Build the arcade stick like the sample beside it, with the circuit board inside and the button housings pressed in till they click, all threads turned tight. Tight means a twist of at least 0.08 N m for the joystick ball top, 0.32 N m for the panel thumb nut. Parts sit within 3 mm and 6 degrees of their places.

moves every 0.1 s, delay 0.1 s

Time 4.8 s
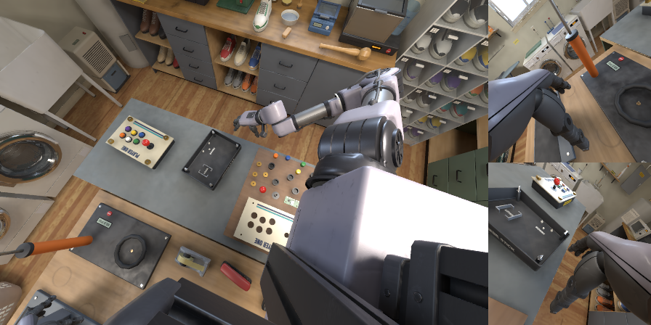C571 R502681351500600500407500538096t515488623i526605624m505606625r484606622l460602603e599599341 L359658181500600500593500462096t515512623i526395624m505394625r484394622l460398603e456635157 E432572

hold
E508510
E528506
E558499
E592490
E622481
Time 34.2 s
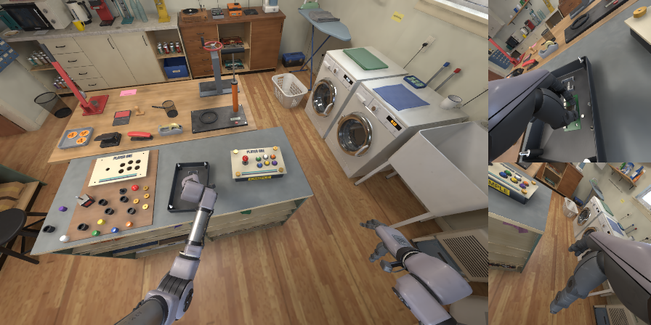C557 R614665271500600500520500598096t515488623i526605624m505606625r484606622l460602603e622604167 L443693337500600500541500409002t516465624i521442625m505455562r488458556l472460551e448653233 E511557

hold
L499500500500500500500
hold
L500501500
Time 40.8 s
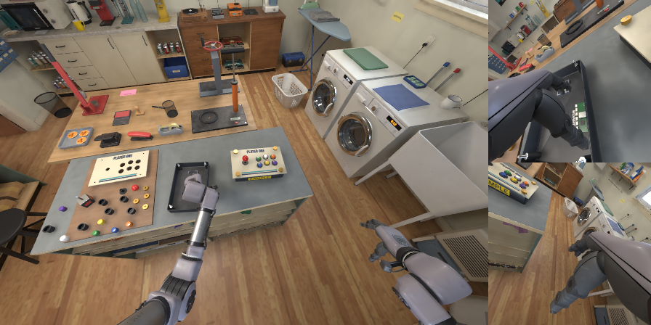C557 R614665271500600500520500598096t515488623i526605624m505606625r484606622l460602603e622604167 L445691336500600500540500408096t515510624i525399625m505398625r489460566l473462559e450653233 E511557

L500485500t500490500i499510500m500511500
L500491500t500489500i499510500m500510500
Lt500490500i500504500m500505500
Lt500495500i500504500m500504500
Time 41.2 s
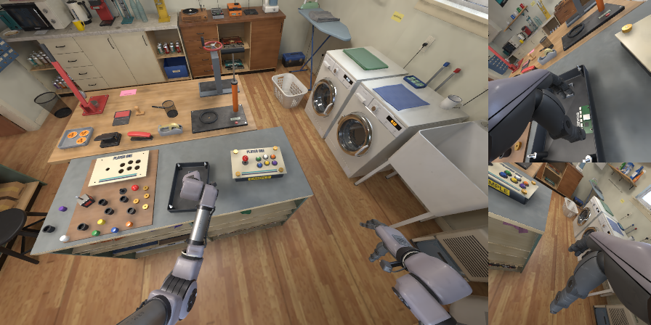C557 R614665271500600500520500598096t515488623i526605624m505606625r484606622l460602603e622604167 L445686336500600500540500408070t515497624i524412626m505412625r489460566l473462559e451652234 E511557

Li500501500m500501500
Lm500501500 B500501500
Lt500497500i500501500m500501500 B499507500
Lt500491500i500504500m500504500r500500498l500500499 B498519500
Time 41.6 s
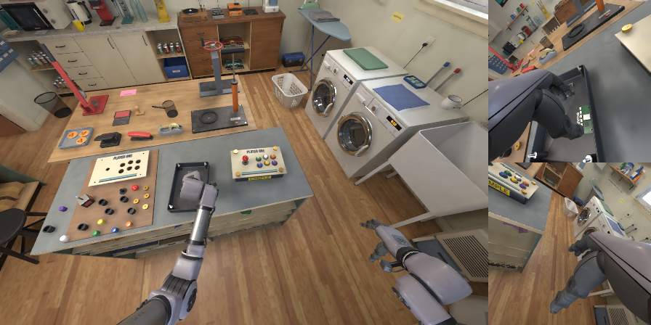C557 R614665271500600500520500598096t515488623i526605624m505606625r484606622l460602603e622604167 L445686336500600500540500408062t515492624i524415626m505415625r489460566l473462559e451652234 E511557

Lt500498500i500501500m500501500r500500499l500500501 B497533500
L498499501t500502500m500499500r500500501l500500501 B496545499
Lt500504500m500498500r500500501l500500501 B495554499
B494561499
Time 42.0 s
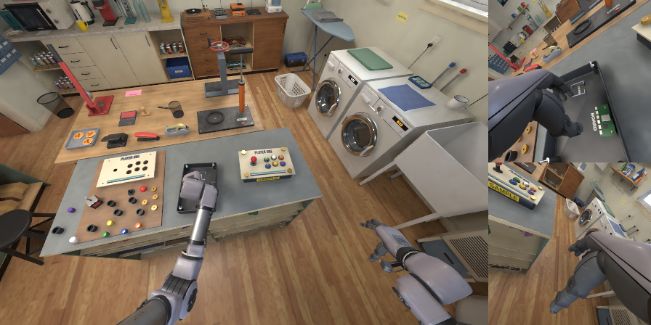C557 R611666272500600500520500598096t515488623i526605624m505606625r484606622l460602603e622605167 L442686337500600500540500408058t515489624i524417626m505416625r489460566l473462560e451653234 E511557

B493564499
B493564499
B494561500
B495554500
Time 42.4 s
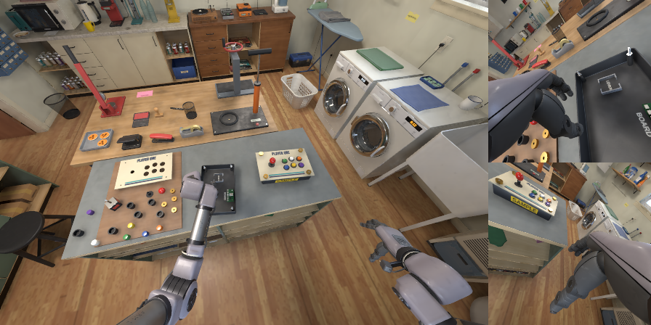C558 R614667269500600500519500598096t515488623i526605624m505606625r484606622l460602603e627607164 L444688333500600500541500409059t515490624i524416626m505416625r489460566l473462560e455655230 E511557

B496545499
B497534499
B498520500
hold
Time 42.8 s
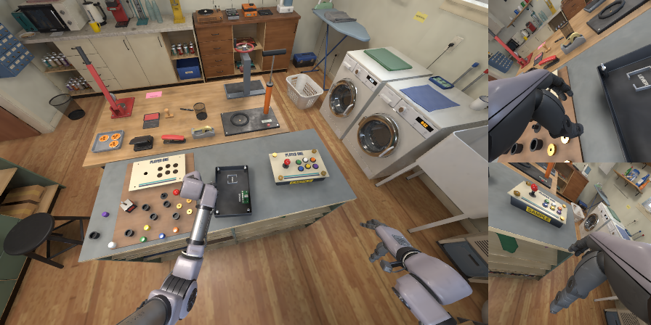C558 R612668269500600500520500598096t515488623i526605624m505606625r484606622l460602603e622607164 L443688334500600500540500408059t515490624i524416626m505416625r489460566l473462560e450655231 E511557

hold
hold
hold
hold
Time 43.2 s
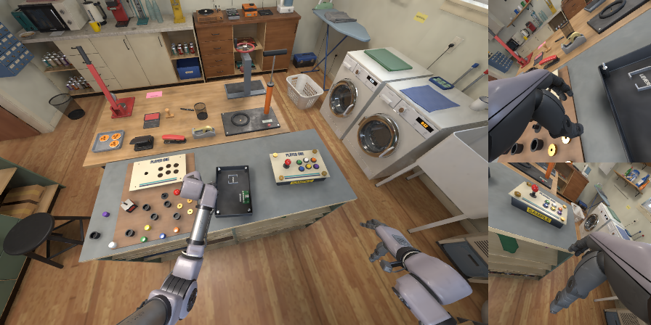C557 R613665269500600500520500598096t515488623i526605624m505606625r484606622l460602603e620604164 L444685335500600500539500408059t515490624i524416626m505416625r489460566l473462560e450652233 E511557

hold
L487500497500498500500
L472499494500496500500
L457499491500493500500
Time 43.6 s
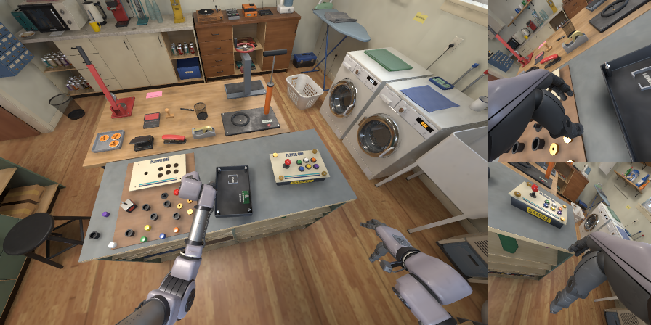C557 R613665269500600500520500598096t515488623i526605624m505606625r484606622l460602603e620604164 L441685334500600500541500409059t515490624i524416626m505416625r489460566l473462560e448653232 E511557

L452499490500492500500
L448499489500492500500
L445498489500492500500
L444498489500491500500
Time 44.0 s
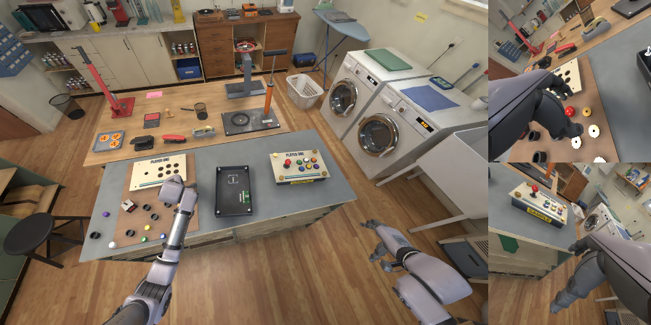C557 R613665269500600500520500598096t515488623i526605624m505606625r484606622l460602603e621604164 L420685330500600500551500414059t515490624i524416626m505416625r489460566l473462560e431654229 E511557

L446498489500491500500
L445499488500491500500
L446499488499492500500
L446499489499492501500
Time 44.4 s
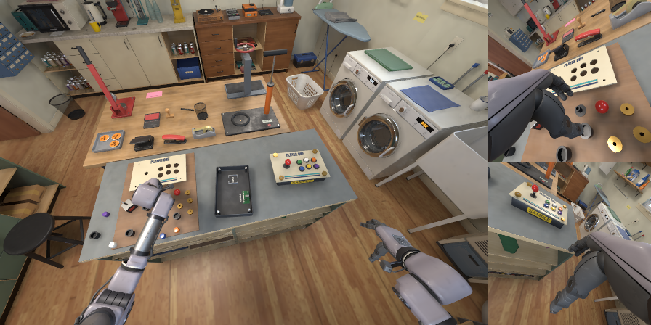C557 R613665269500600500520500598096t515488623i526605624m505606625r484606622l460602603e621604164 L394684325501600500563500422059t515490624i524416626m505416625r489460566l473462560e400646224 E511557

L446498489500491501500
L446498489500491500500
L444498488500491500500
L446498489500492500500
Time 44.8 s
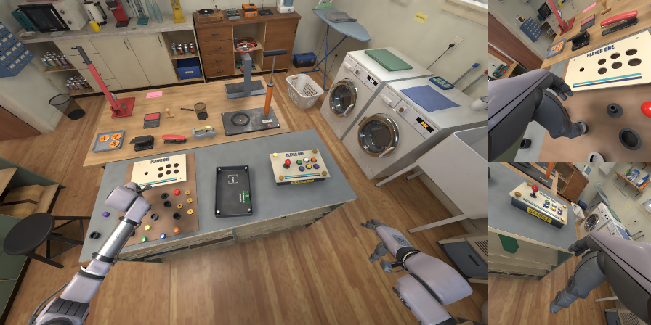C557 R613665269500600500520500598096t515488623i526605624m505606625r484606622l460602603e621604164 L374684321500600500571500430059t515490624i524416626m505416625r489460566l473462560e384637222 E511557

L451499490500492500500
L459499492500493500500
L468499493500495501500
L482500496
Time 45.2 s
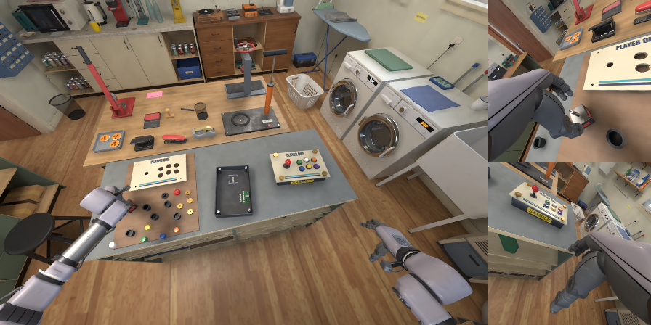C557 R613665269500600500520500598096t515488623i526605624m505606625r484606622l460602603e621604164 L353683317500600500579500438059t515490624i524416626m505416625r489460566l473462560e367619220 E511557

L494500498500499500500
L500500500
hold
L500502500
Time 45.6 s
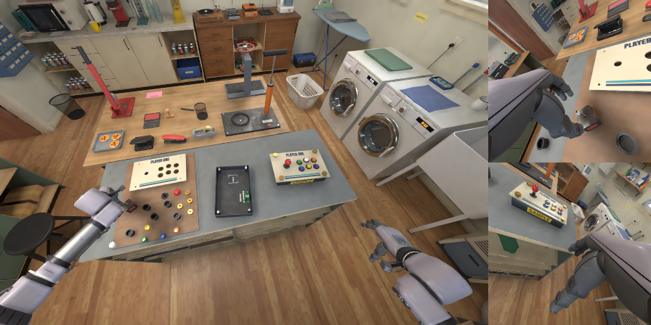C557 R613665269500600500520500598096t515488623i526605624m505606625r484606622l460602603e621604164 L352683317500600500579500439059t515490624i524416626m505416625r489460566l473462560e367618220 E511557

L500511500500497500500
L500522500500494500500
L502528500500495500500
L501528499500497501500
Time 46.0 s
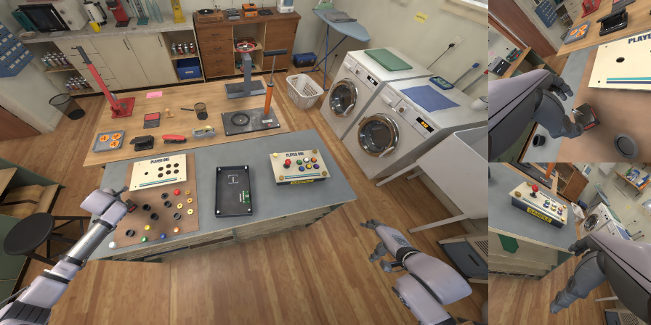C557 R613665269500600500520500598096t515488623i526605624m505606625r484606622l460602603e620604164 L352689317501600500582499443059t515490624i524416626m505416625r489460566l473462560e371624221 E511557

L500525499
L501520500
L500513501
L500508500
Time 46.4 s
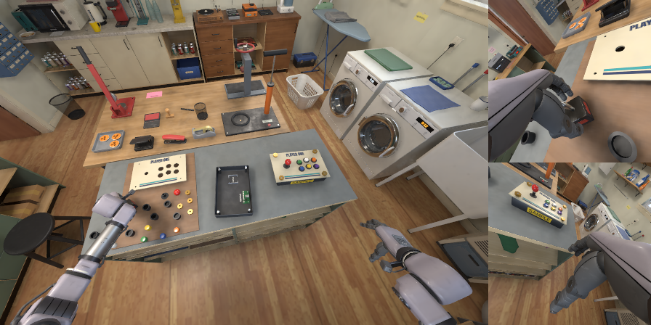C557 R613665269500600500520500598096t515488623i526605624m505606625r484606622l460602603e620604164 L352699317500600500583500445059t515490624i524416626m505416625r489460566l473462560e379632222 E511557

hold
hold
hold
L500500500500501500500t500498500i500501500m500502500
Lt500495500i500505500m500505500
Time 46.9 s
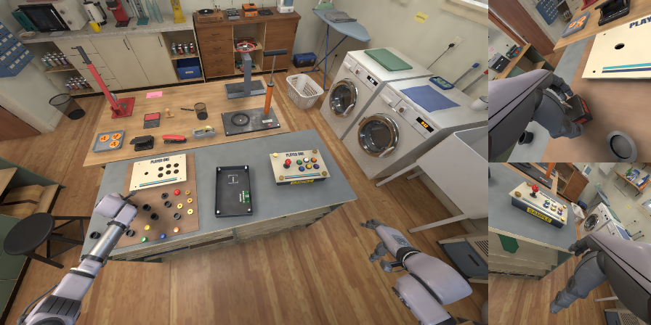C557 R613665269500600500520500598096t515488623i526605624m505606625r484606622l460602603e621604164 L352700316500600500583500444059t515490624i524416626m505416625r489460566l473462560e381634222 E511557

L500500500500501500500t500495500
L500500500500502500500t500495500i500505500m500505500
Lt500496500i500505500m500505500
L500500500500501500500t500496500i500505500m500505500
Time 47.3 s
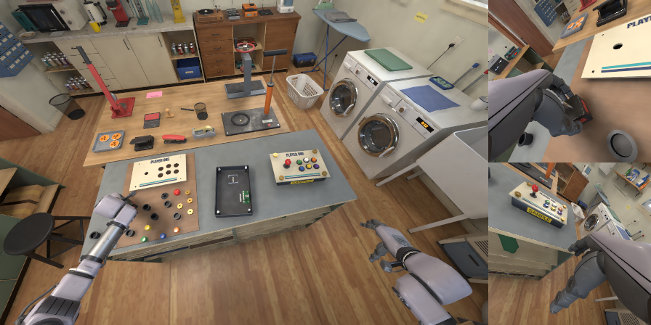C557 R613665269500600500520500598096t515488623i526605624m505606625r484606622l460602603e621604164 L352700316500600500582500442049t515485624i523422626m505421625r489460566l473462560e381633222 E511557

L500500500500501500500t500496500i499505500m500505500
L500500500500502500500t500501500i499506500m500501500
Lt500495499i500503499m500502499l500500499
L500500500500502500500t501483497i499507498m500507498r500500497l500500497
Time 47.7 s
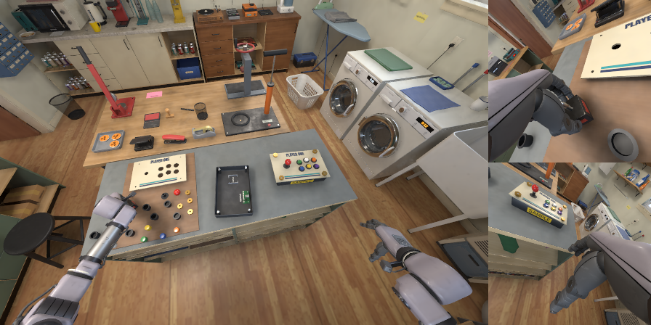C557 R613665269500600500520500598096t515488623i526605624m505606625r484606622l460602603e621604164 L352700316499600500581500441044t515485625i523426626m505425625r489460566l473462560e380633222 E511557

Lt502471493i499511497m500512496
L500500500500501500500t503471492i499513497m500513496r500500497
L500499500500501500500t503471492i499515497m500514496r500500497l500500498
L500497500500502500500r500500497l500500498
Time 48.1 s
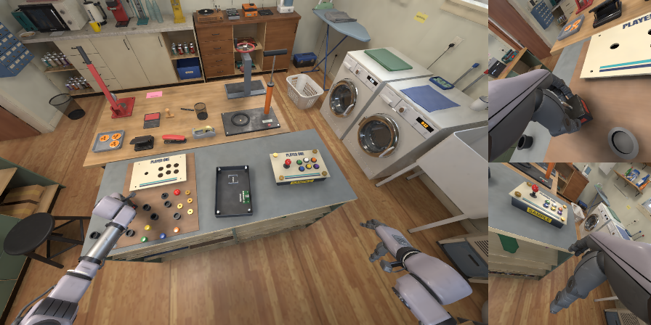C557 R613665269500600500520500598096t515488623i526605624m505606625r484606622l460602603e621604164 L352700316499600500580500439040t515481624i523426625m505425625r489460563l473462557e380633221 E511557

L499488501m500515496r500500497l500500498
L499478501r500500497l500500498
L500473500
L500476500r500499497l500499498
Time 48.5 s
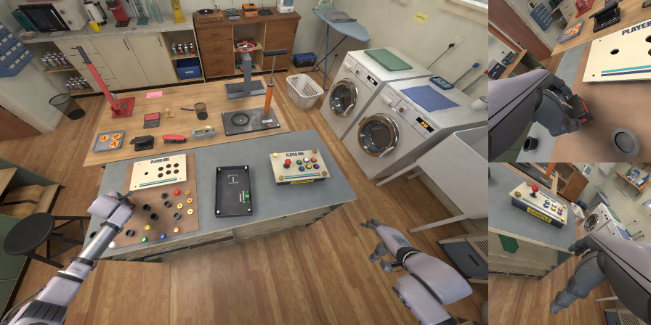C557 R613665269500600500520500598096t515488623i526605624m505606625r484606622l460602603e621604164 L352694317499600500579500438040t515481624i523426625m505426625r489460559l473462555e376629220 E511557

L500485500
hold
Lr500499499l500499498
hold
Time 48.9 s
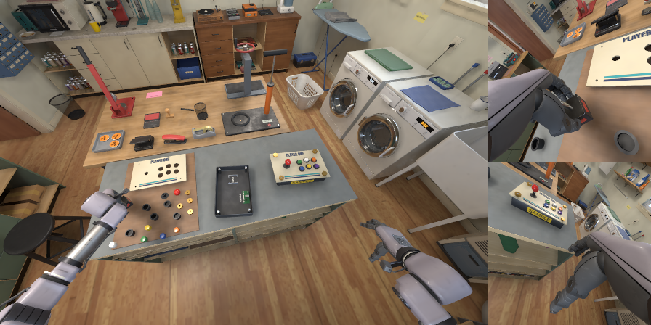C557 R613665269500600500520500598096t515488623i526605624m505606625r484606622l460602603e621604164 L352689316499600500579500438040t515481624i523426625m505426625r488459557l473461553e371624220 E511557

B501500499
B506503489
B515508472
B525513455
B531516445
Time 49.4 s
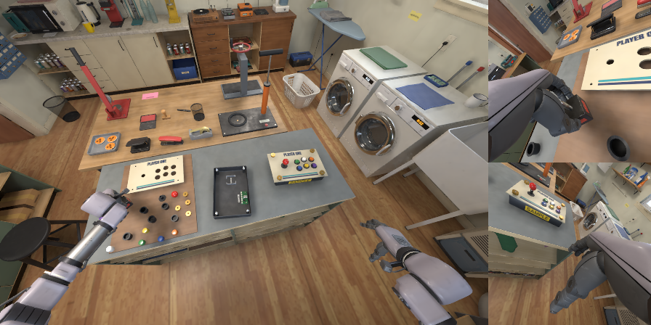C558 R614667268500600500521500598096t515488623i526605624m505606625r484606622l460602603e621607163 L353692317499600500578500437040t515481624i523426625m505426625r488458556l472461551e372627221 E511557

B532516443
B527514452
B518509468
B507504488
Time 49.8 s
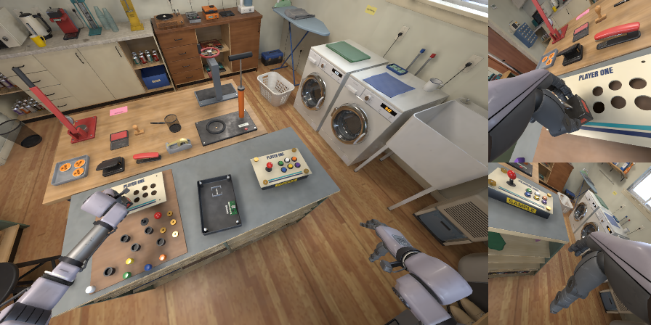C557 R616664273500600500520500598096t515488623i526605624m505606625r484606622l460602603e623603168 L355688320499600500579500438040t515481624i523426625m505426625r488458556l472461551e374623223 E511557

hold
hold
hold
hold
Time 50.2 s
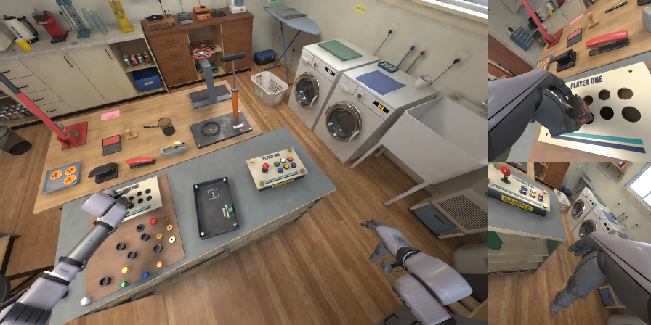C558 R618662269500600500519500598096t515488623i526605624m505606625r484606622l460602603e627602164 L356686313499600499579500439040t515481624i523426625m505426625r488458556l472461551e377621217 E511557

hold
L508493501500505500500
L519488503500511500500
L533489506500520500500
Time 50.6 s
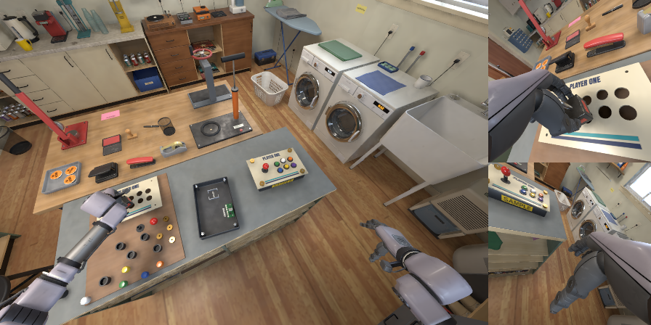C558 R618662269500600500519500598096t515488623i526605624m505606625r484606622l460602603e627602164 L359685314499600500576500435040t515481624i523426625m505426625r488458556l472461551e376621217 E511557

L546495508500527500500
L553497509500532499500
L554498509500533499500
L555497510500534499500
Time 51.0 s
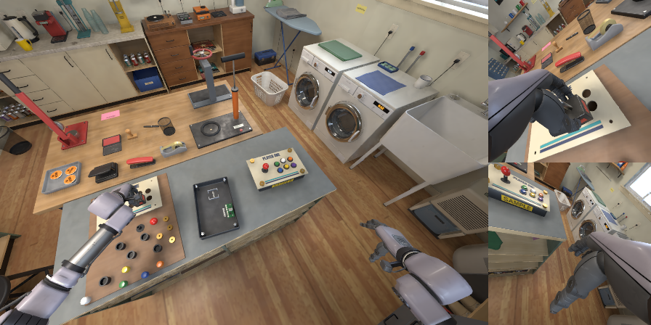C558 R618662269500600500519500598096t515488623i526605624m505606625r484606622l460602603e627602164 L378682317499600500545500411040t515481624i523426625m505426625r488458556l472461551e377622214 E511557

L555498510500533499500
L555497510500533500500
L556497510500533500500
L556498510500533499500
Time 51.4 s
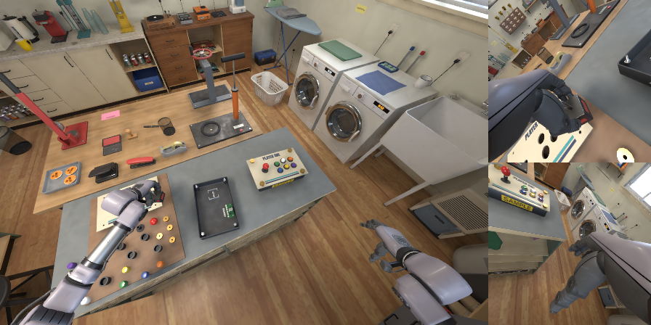C558 R618662269500600500519500598096t515488623i526605624m505606625r484606622l460602603e627602164 L401682321499600500498500400040t515481624i523426625m505426625r488458556l472461551e385630216 E511557

L554498509500533499500
L554497509500533499500
L555497510500533499500
L555498510500534500500
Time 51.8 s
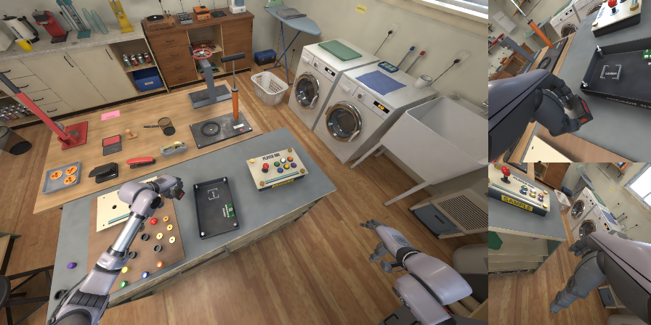C558 R618662269500600500519500598096t515488623i526605624m505606625r484606622l460602603e627602164 L424681325500600500452500412040t515481624i523426625m505426625r488458556l472461551e398639223 E511557

L554498509499533500500
L554499509499533500500
L554501510500533500500
L549510509500530500500
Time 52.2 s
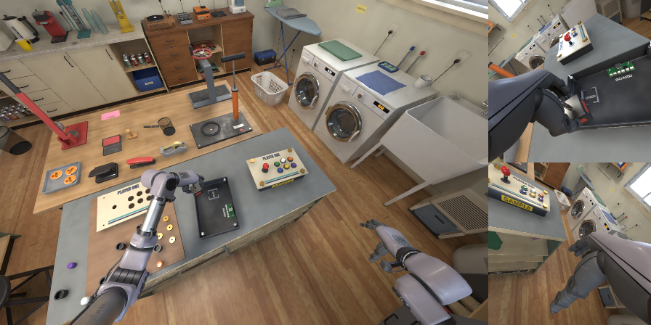C558 R618662269500600500519500598096t515488623i526605624m505606625r484606622l460602603e627602164 L447680329500600500417500445040t515481624i523426625m505426625r488458556l472461551e417645237 E511557

L541518507500525499500t504472492r500499500l500499499
L524523504500515499500
L509523501500506500500
L501515500
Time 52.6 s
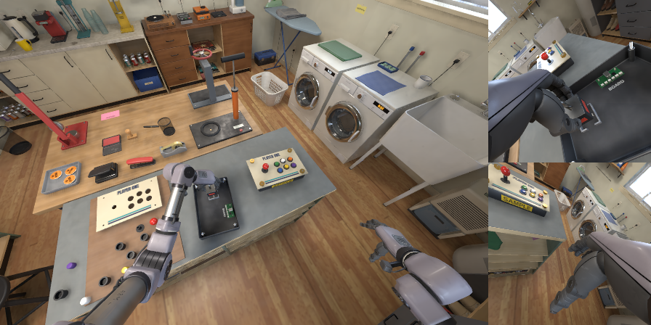C558 R618662269500600500519500598096t515488623i526605624m505606625r484606622l460602603e627602164 L461688332500600500404500472040t516481624i523426625m505426625r488457556l472460550e434644248 E511557

L500505500
hold
hold
hold
L500502501
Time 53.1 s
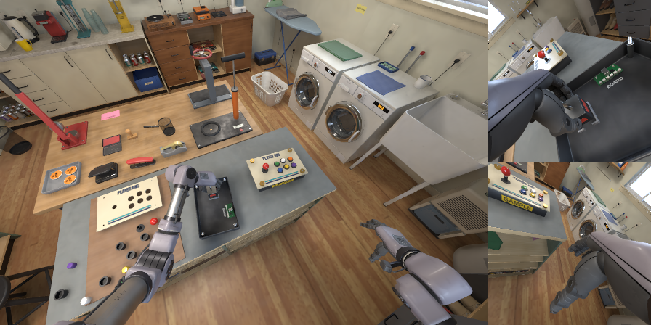C558 R618662269500600500519500598096t515488623i526605624m505606625r484606622l460602603e627602164 L462691332500600500404500472040t516481624i523426625m505426625r488457556l472460550e435644248 E511557

L500504501
L501505501
L501505501
L500505501
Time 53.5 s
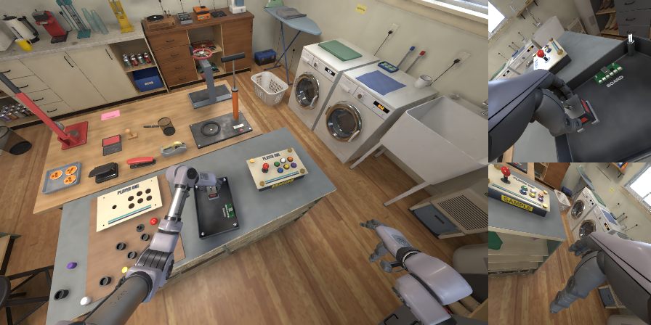C558 R618662269500600500519500598096t515488623i526605624m505606625r484606622l460602603e627602164 L462692332500600500404500472040t516481624i523426625m505426625r488457556l472460550e436644248 E511557

L500504500
L500503500
L500503500
L500503500
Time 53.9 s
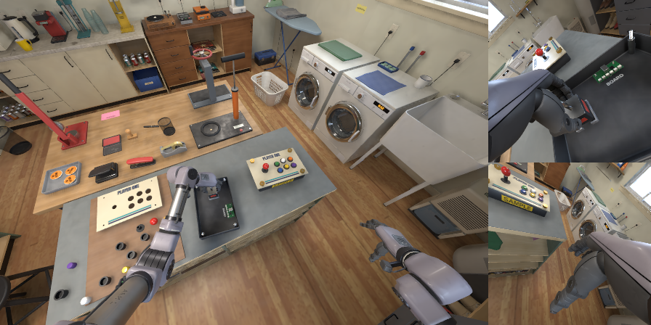C558 R618662269500600500519500598096t515488623i526605624m505606625r484606622l460602603e627602164 L462694332500600500404500472040t516481624i523426625m505426625r488457556l472460550e436644248 E511557

L500503500t502472492
L500502500
L500502500
L500504500
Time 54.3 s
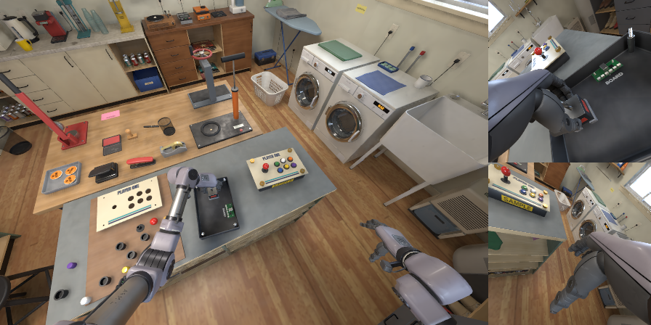C558 R618662269500600500519500598096t515488623i526605624m505606625r484606622l460602603e627602164 L462696332500600500404500472040t515481624i523426625m505426625r488457556l472460550e436644248 E511557

L500505500
L500504500
L500503500
hold
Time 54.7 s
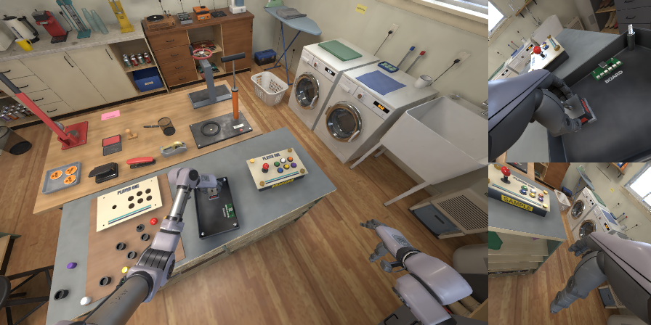C558 R618662269500600500519500598096t515488623i526605624m505606625r484606622l460602603e627602164 L462698332500600500404500472040t515481624i523426625m505426625r488457556l472460550e436644249 E511557

hold
L500500500
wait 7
L500501500500499500500t501478496i499511498m500511497
Lt500493499i500504499m500504499
Lt500501500i500499500m500499500
hold
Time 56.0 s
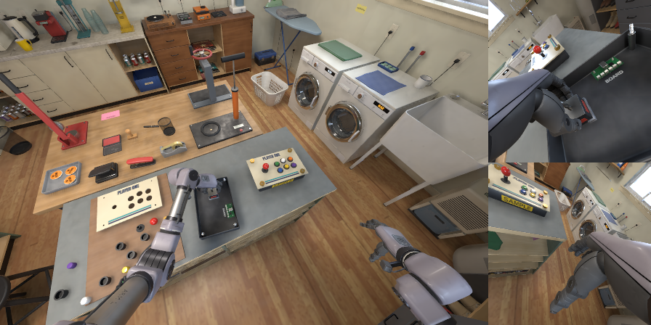C558 R618662269500600500519500598096t515488623i526605624m505606625r484606622l460602603e627602164 L462698332500600500404500472041t515482624i523426625m505426625r488457556l472460550e436644248 E511557

Li500499500m500499500
Lt500500499i500499500m500499500
Lt500502500i500497500m500497500
L500500500500501500500t500507500i501493500m500493500r500501503l500501503
L500500500r500502506l501502505
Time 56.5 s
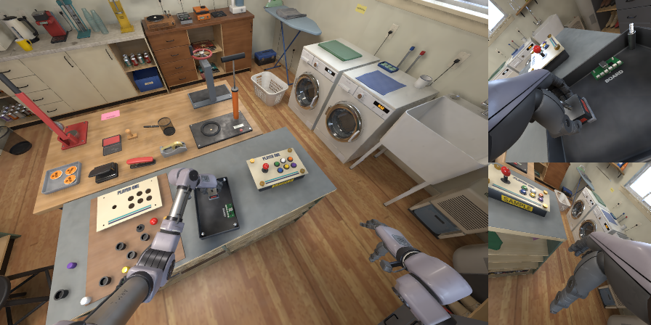C558 R618662269500600500519500598096t515488623i526605624m505606625r484606622l460602603e627602164 L462698332500600500404500472047t515485624i523423625m505422625r488457556l472460550e436644248 E511557

L500500500t500504500m500497500r500503507l501503506
Li500499500r500501505l500502505
Lt500499500r500500504l500500504
L500498500t500501500i500499500m500499500r500500503
